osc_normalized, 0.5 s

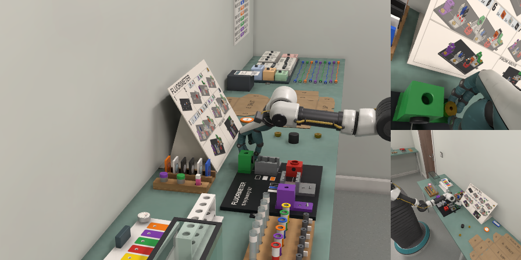R 578 -455 23, 0 0 -100, 82 -57 0, 11, tips 10 33 123, 24 64 125, 5 55 123, -10 43 55, -22 42 50. Base. Camera 577 1108 670, 10 -94 -34, -99 -10 -3

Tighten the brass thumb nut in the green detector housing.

[0.002, -0.002, -0.003, 0.000, 0.005, 0.606, 0.36, 0.028, -0.073, 0.009, 0.004, 0.038, 0.000, 0.005, 0.107, 0.020, 0.008, -0.023, 0.035, 0.003, -0.014, 0.039, 0.000, 0.000, 0.001]
